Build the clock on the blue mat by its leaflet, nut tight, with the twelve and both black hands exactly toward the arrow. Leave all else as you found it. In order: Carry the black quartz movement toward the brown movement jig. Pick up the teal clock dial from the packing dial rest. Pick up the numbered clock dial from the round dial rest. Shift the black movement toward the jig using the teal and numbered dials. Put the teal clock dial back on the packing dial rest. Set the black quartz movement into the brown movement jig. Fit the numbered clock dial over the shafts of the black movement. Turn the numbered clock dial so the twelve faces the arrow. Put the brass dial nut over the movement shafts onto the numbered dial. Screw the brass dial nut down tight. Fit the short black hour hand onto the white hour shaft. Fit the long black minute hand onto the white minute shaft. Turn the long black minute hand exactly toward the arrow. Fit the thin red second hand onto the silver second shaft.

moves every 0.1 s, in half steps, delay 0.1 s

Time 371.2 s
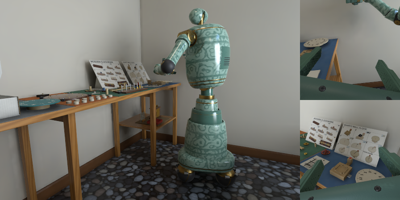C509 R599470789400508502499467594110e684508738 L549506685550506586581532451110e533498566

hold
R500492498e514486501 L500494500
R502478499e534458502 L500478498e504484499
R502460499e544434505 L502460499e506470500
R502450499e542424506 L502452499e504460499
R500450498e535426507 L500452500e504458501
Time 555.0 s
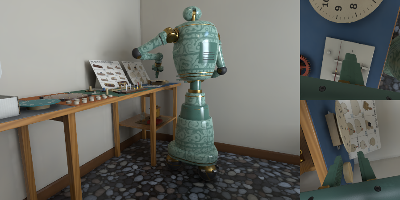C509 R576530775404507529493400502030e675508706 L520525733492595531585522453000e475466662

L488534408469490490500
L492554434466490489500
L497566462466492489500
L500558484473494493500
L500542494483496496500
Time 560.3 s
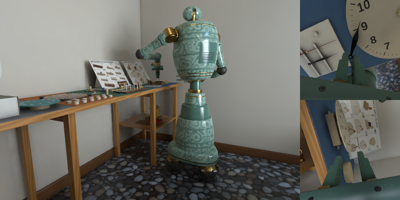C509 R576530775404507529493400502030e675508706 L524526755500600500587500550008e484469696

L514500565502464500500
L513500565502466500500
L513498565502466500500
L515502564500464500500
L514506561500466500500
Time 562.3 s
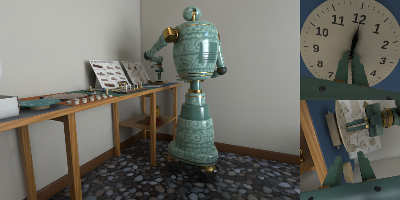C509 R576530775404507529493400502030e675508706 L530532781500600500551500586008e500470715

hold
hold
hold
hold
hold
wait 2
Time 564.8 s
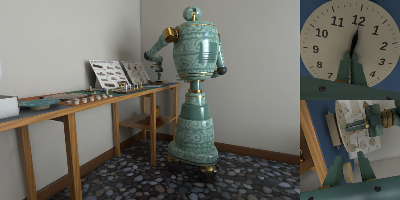C509 R576530775404507529493400502030e675508706 L529532781500600500551500586005e500470715

L499520498
L499520498
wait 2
L499510498
L499504498
L500500500
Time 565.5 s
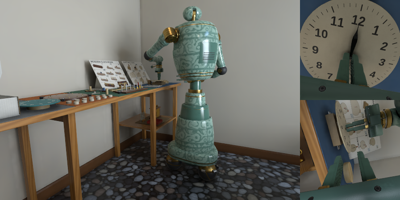C509 R577530775404507529493400502030e675508706 L529532781500600500551500586005e500470715

L500496500500500500510
hold
hold
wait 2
L500502498
L500506498
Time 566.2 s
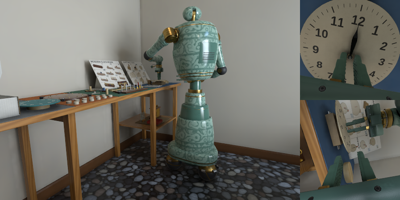C509 R576530775404507529493400502030e676508706 L529532781500600500551500586015e500470715

L500506500
L500502500
hold
L500500498500500500485
hold
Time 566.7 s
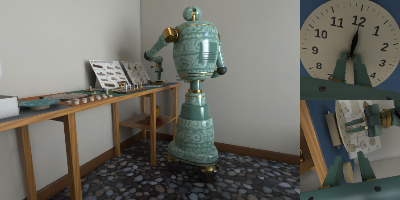C509 R576530775404507529493400502030e675508706 L529533781500600500551500586008e500470715

hold
L500500500
hold
L500496500
L500494500
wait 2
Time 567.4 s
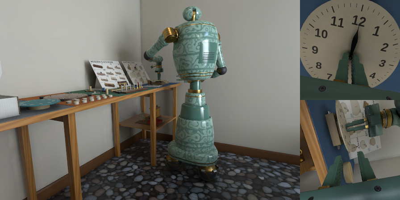C509 R576530775404507529493400502030e675508706 L529532781500600500551500586008e500470715

hold
hold
L500500500
L500502500
L500502498
L500500498500500500512
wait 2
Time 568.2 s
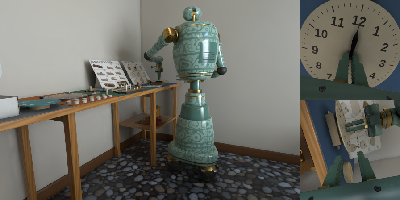C509 R576530775404507529493400502030e675508706 L529533781500600500551500586020e500470715

hold
L500496500
L500482494
L495466486504504501500
L489468477509514504500
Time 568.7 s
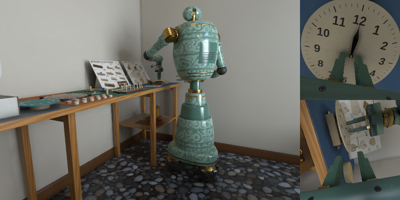C509 R576530775404507529493400502030e675508706 L529529780500600501552499585020e498469714

L485480467517524506500
L485490461519528507500
L484492459518528509480
L484496457518530511500
L484498457518530511500
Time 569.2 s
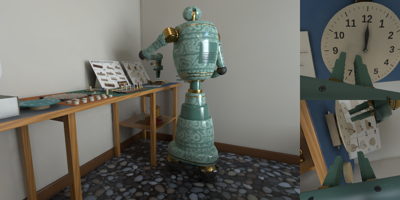C509 R576530775404507529493400502030e675508706 L525526770494598519572491569000e487470699

L485500455516530512500
L483500454513530514500
L481498452511532513500
L482498448509532515500
L483500446505534514500
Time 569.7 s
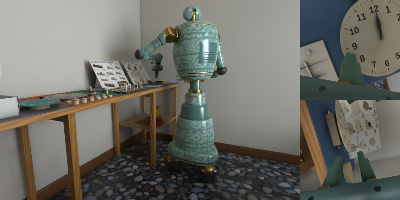C509 R576530775404507529493400502030e675508706 L520525757490594533590494544000e479469683

L483500446503534513500
L481500444499534512500
L482500442495532513500
L484500442491532512500
L483500444487534509500
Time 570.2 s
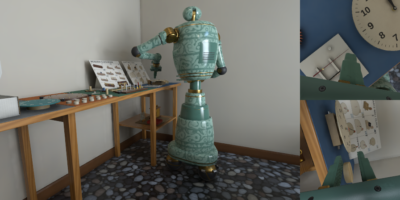C509 R576530775404507529493400502030e675508706 L515525742489593535599506514000e474463668

L483502444484532506500
L485504445483530504500
L486510447483530504500
L485520451481530503500
L490532458477530500500
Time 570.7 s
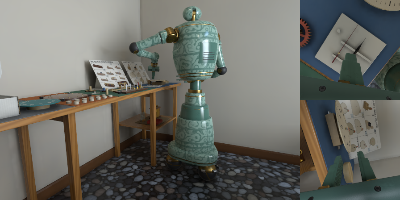C509 R576530775404507529493400502030e675508706 L511529727494598520597510480000e471457659

L494538467478530499500
L497542479478530497500
L500546485478528497500
L500542492482524498500
L501534496486518497500
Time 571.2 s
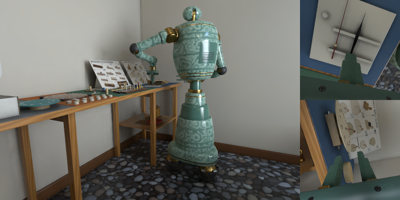C509 R576530775404507529493400502030e675508706 L510539722499600504590502456000e473460663

L500522498492510498500
L500512498
L497504495
L496502491
L493502488
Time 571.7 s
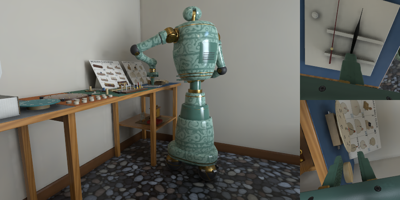C509 R576530775404507529493400502030e675508706 L510542721500600500588500452000e473461664

L493502488
L496496493
L499490496500500500520
L496480493
L493476488
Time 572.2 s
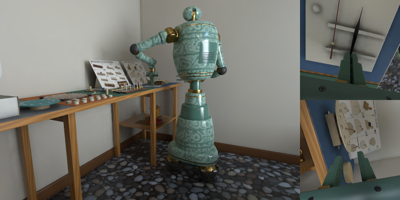C509 R576530775404507529493400502030e675508706 L508540719500600500588500452020e472459661

hold
L499496496
hold
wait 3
L500506500
L500514502
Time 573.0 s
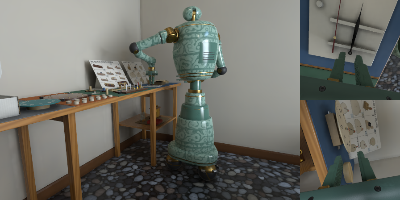C509 R576530775404507529493400502030e675508706 L508539718500600500588500452020e472458660

L500518500
L502514500
L502510500
L500508500
hold
